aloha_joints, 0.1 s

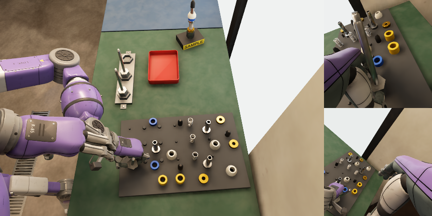R joints 135 30 -65 118 -96 111 -97, 418 -46 381, 0 0 -100, 100 0 0, 96, tips 15 -12 123, 21 106 124, 4 106 125, -13 107 122. L joints 85 32 -77 114 36 -85 88, 478 20 35, -10 -19 -98, -99 -11 13, 19, tips 17 -22 107, 17 -68 108, 7 -44 74, -10 -40 66. Torso joints 437. Base. Camera 564 -236 806, 5 51 -86, 98 -17 -4
[1.484, 0.562, -1.348, 1.997, 0.633, -1.478, 1.530, 0.20, 0.017, -0.022, 0.107, 0.017, -0.068, 0.108, 0.007, -0.044, 0.074, -0.010, -0.040, 0.066, 2.359, 0.525, -1.133, 2.055, -1.679, 1.936, -1.688, 1.00, 0.015, -0.012, 0.123, 0.021, 0.106, 0.124, 0.004, 0.106, 0.125, -0.013, 0.107, 0.122, 0.437, 0.000, 0.000, 0.000]

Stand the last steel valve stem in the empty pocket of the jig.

[1.483, 0.565, -1.348, 2.001, 0.633, -1.478, 1.532, 0.16, 0.017, -0.026, 0.106, 0.018, -0.064, 0.106, 0.007, -0.044, 0.073, -0.010, -0.040, 0.065, 2.359, 0.525, -1.133, 2.055, -1.678, 1.937, -1.688, 1.00, 0.015, -0.012, 0.123, 0.021, 0.106, 0.124, 0.004, 0.106, 0.125, -0.013, 0.107, 0.122, 0.437, 0.000, 0.000, 0.000]
